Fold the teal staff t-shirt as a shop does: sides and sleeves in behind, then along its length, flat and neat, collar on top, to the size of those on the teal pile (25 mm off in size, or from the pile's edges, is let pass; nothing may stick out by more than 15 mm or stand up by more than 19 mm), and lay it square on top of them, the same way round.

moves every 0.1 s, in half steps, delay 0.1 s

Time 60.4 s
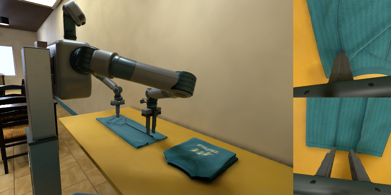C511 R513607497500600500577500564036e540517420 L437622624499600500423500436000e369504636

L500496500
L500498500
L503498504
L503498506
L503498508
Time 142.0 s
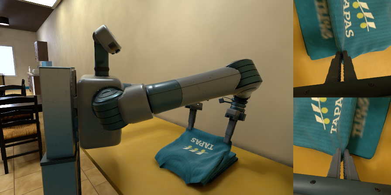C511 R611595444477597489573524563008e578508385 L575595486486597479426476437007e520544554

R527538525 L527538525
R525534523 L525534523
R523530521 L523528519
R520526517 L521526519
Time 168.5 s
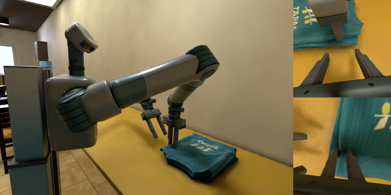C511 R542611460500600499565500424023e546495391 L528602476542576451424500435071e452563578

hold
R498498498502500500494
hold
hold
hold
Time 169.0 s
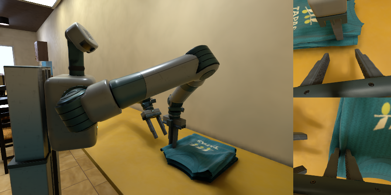C511 R542611460500600500565500424017e546495390 L528602476542576451424500435071e452563578

R498498498500500500495
hold
R500498498500500500494
R500498498500500500494
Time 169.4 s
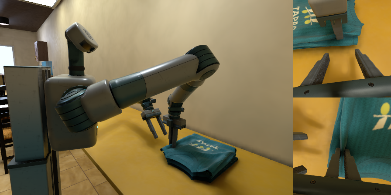C511 R542611461500600500565500424005e546495390 L528602476542576451424500435071e452563578

hold
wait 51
R499494496502500502500
R499490496504500503500
R501484494507500505500
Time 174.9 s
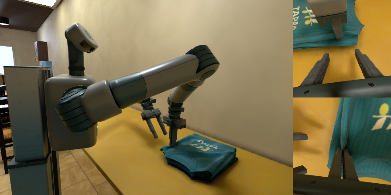C511 R542610460500600500565501424005e547495389 L528602476542576451424500435071e452563578

R501480494507500505500
R501478494507500505500
R501478494507500507500
R501480494507500507500
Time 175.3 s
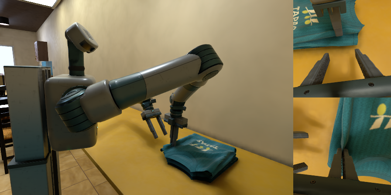C511 R543607460497600504565505424005e547495384 L528602476542576451424500435071e452563578

R501482494507500505500
hold
R500494498502500502500
hold
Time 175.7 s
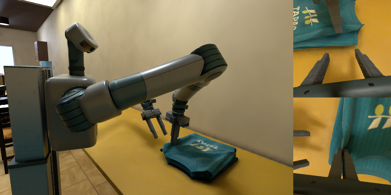C511 R543605459494600508565510425005e548495380 L528602476542576451424500435071e452563578

R500498498
hold
hold
R499490494507500505500
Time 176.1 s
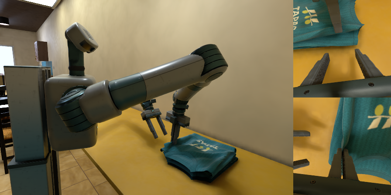C511 R543604459493599508565510425005e548495380 L528602476542576451424500435071e452563578

R503482492511500509500 L499498496
R507476489516500514500 L501498494
R508474487518500514500 L503498492
R510476487518500516500 L503498494
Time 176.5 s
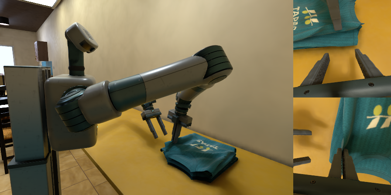C511 R544601458487598515564520426005e550498371 L528602476542576451424500435071e453563578

R510478485518500516500 L505500493
R510478487518500516500 L505500491
R510478485519500518500 L507500489
R510480485520500517500 L506500487
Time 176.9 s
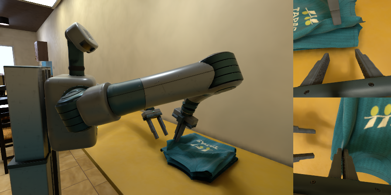C511 R546598456478594525561534429005e551504360 L529602475542576451424500435071e454563577

R512480482523500519500 L508500487
R513480480525500521500 L510502485
R515478480525500521500 L513502480502500500500
R515482478525500521500 L517504476e534502481
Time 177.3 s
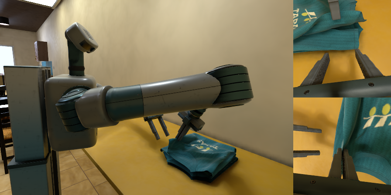C511 R549594453468587538557550434005e551513347 L531603472542577451424500435071e457564575

R513484480523500519500 L521504473
R512486484518500516500 L523506473502500502500
R507488489514500512500 L524506471
L526508466502500502500
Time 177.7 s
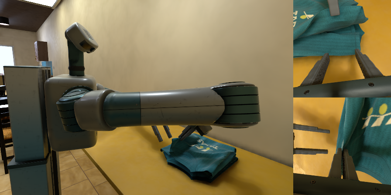C511 R551592450460578547551562441004e551521339 L535604468541578452424500435071e464565572

R499496496504500503500 L528508466
R498498500 L529508462502500502500
L529508464
L521504473
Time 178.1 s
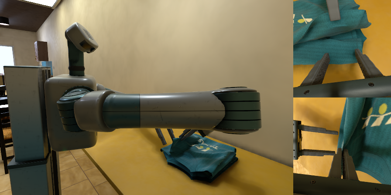C511 R551592450458577549550564442004e551522338 L540606462540579453424500435071e472567566

L510502487
hold
hold
hold
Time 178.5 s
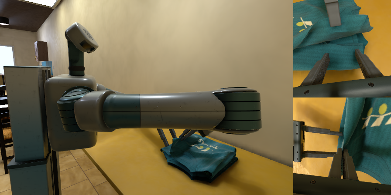C511 R551592450458577549550564442004e551522338 L542606460540579453424500435071e474567564

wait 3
R496498501
L498498502
hold
R498498500
hold
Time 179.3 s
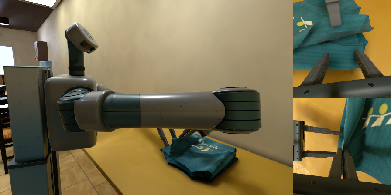C511 R551592450458577549550564442004e551522339 L542606460540579453424500435071e473567564

hold
L501500494
L507502489
L510504485
L510504487
L509504489
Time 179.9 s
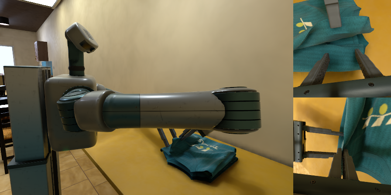C511 R551592450458577549550564442004e551522339 L543607459540579453424500435071e475568563

L507504489
L505506491
L503506492
L503506494
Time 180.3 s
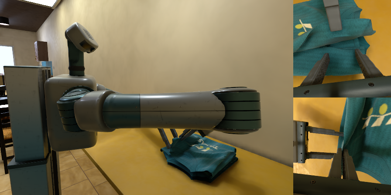C511 R551592450458577549550564442004e551522339 L545608457540579453424500435071e476569561

L501506494
L501508496
L500508498
L500506498
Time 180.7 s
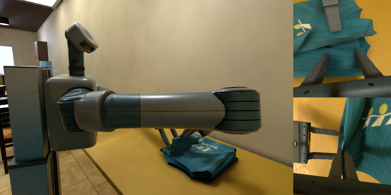C511 R551592450458577549550564442004e551522339 L546610456540579453424500435071e477570560

hold
L498500498500500500497
L498498500500500500509
hold
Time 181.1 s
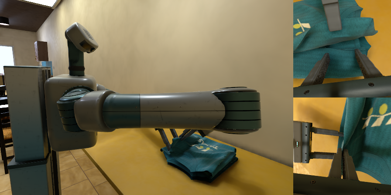C511 R551592450458577549550564442004e551522339 L546610456540579453424500435068e477570560

hold
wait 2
L498500500
L498502498
L500502498
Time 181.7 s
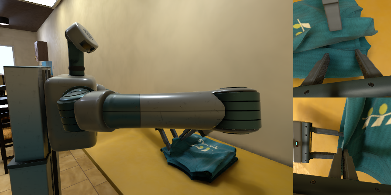C511 R551592450458577549550564442004e551522339 L546610456540579453424500435070e477570560

L500502498
hold
hold
L502500498500498500500
L503500496
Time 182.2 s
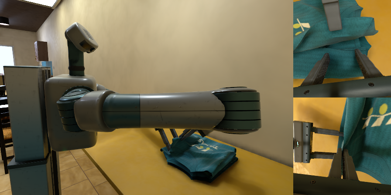C511 R551592450458577549550564442004e551522339 L546611456540579453424500435070e477570560

L505500493500496500500e509496493
L505500493
L507500493502496500500
L507500493
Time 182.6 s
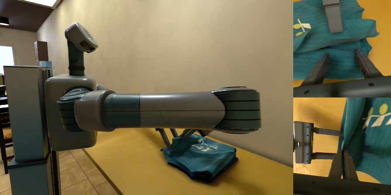C511 R551592450458577549550564442004e551522339 L547611455541579454425500434070e478570559

L507500491500496498500
R498498500 L507500493500496498500
L505500493
L505500493500496500500
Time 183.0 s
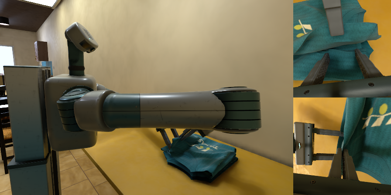C511 R551592450458577549550564442004e551522339 L548611454542579455427500432070e480570557

L507500491
L507500491500496500500
hold
hold
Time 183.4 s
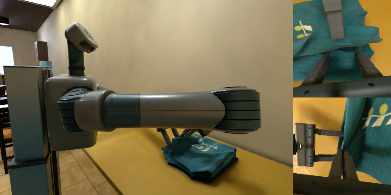C511 R551592450458577549550564442004e551522339 L549611452543579456428500431070e481571556

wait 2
L502500498
L505500495500498500500
L507500493
L507500491
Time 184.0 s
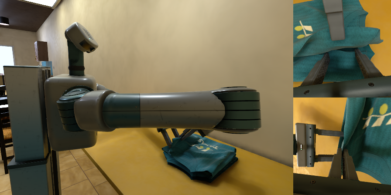C511 R551592450458577549550564442004e551522339 L550611452543579456429500430070e482571555

L507500491500498498500
L505500491
L505500493500496500500
L505500493
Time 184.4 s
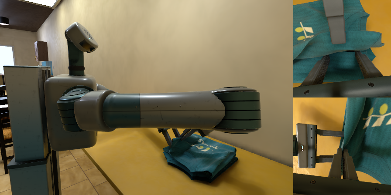C511 R551592450458577549550564442004e551522339 L551611451544579456429500429070e483571554

L507500493500496500500
L507500491
L507500491
L507500493500498500500
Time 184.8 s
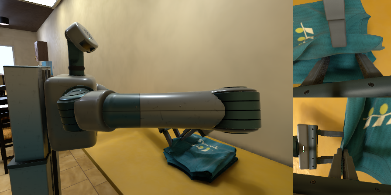C511 R551592450458577549550564442004e551522339 L552611450544579457431500428070e484571552

hold
hold
L500500498
hold
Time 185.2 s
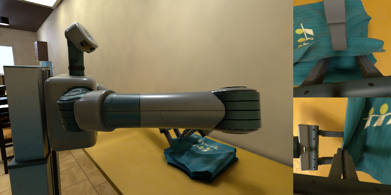C511 R551592450458577549550564442004e551522339 L553611449544579458431500427070e485571552

hold
L500496498
L498492500
L498488500
L496486503
L495484505
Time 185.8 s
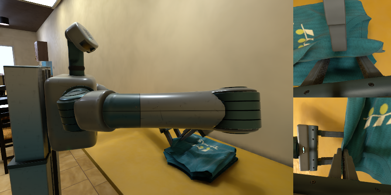C511 R551592450458577549550564442004e551522339 L553610449544579458431500427070e485571552

L493484507
L489484510
L485484512502502500500
L478482517502504502500
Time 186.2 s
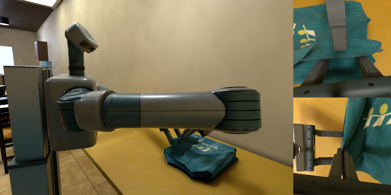C511 R551592450458577549550564442004e551522339 L552608450545579458431500427070e484569553

L475482522504504503500
L469482528504506503500
L466482531505506505500
L462480533505508505500
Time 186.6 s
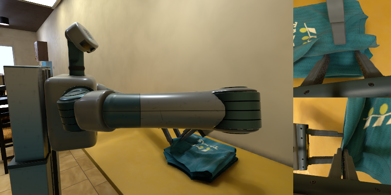C511 R551592450458577549550564442004e551522339 L548605454542581458429501429070e482566557

L462482535505508505500
L471486524
hold
L494496503
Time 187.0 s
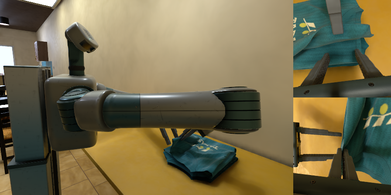C511 R551592450458577549550564442004e551522339 L543602459539582459427500432070e479563561

hold
hold
hold
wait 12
R496500501498500498500 L484494516
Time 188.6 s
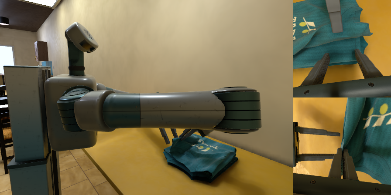C511 R551592450458577549550564442004e551522339 L543602459538583459426500432070e479563561

R494500503 L470490532498502498500e462490535
R493502505495500495500 L459486544496504497500
R493502507493500493500 L458486546495504495500
R493504507491500491500 L461486542496504497500
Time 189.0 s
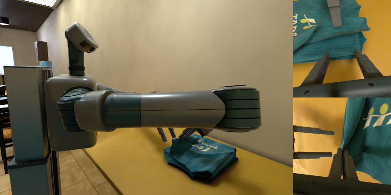C511 R551593451460579547552562440004e551520340 L537600465539581457425500433070e471562568

R493506507489500491500 L465488537496504497500
R491508507486500488500e503462538 L470490532496502497500
R487510510482500486500e502452546 L474490530496502497500
R486512514480500483500e501448556 L475490527496502497500
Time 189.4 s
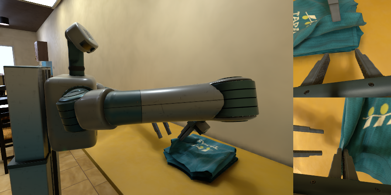C511 R550594452465584541555554436004e551514345 L532599471540579454424500435070e462561574

R486514514477500481500e502454562 L475490526496500497500
R486516514477500479500e499450567 L479492521496500497500
R485516512477500479500 L482492519
R487516512479500481500 L487494512498500498500
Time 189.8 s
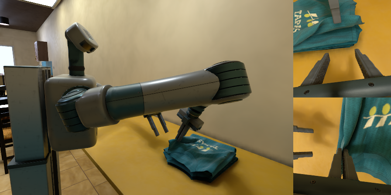C511 R547597455475593529560538430004e551506356 L529598476542577452424500435070e455561578

R487518512480500483500
R489518510481500482500
R489520510481500482500
R489520510482500484500
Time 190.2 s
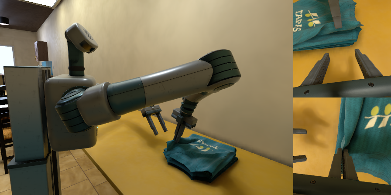C511 R546601457485597518563523426004e550499367 L528597477542577452424500435070e454560579

R489520510482500484500
R489520508484500486500
R493520505486500486500 L498498498
R493518505488500487500
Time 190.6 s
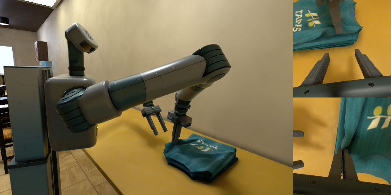C511 R544604459493599508565510425004e548495379 L528597477542577452424500435070e454560579

R494518503488500489500
R492518503489500491500
R494518503491500491500
hold
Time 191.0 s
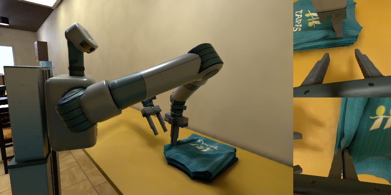C511 R543608459499600501565502424004e546494387 L528597477542577452424500435070e454560579

R498504500497500496500
hold
hold
hold
R498500498
